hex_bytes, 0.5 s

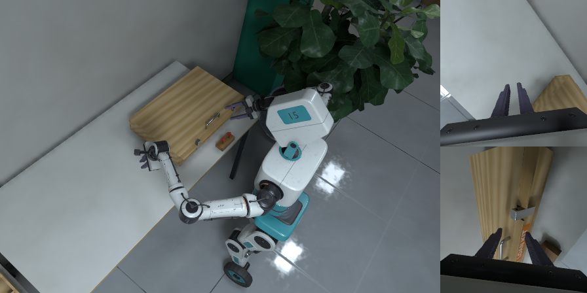R 274 1604 1364, -77 63 14, 52 73 -44, 64. L -172 1508 914, -35 91 23, -31 -34 89, 20. Base. Camera 2528, 11 82 57, 99 -13 0

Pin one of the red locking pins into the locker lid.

7DE8B46828957506E7809800800800800800800D89800800800
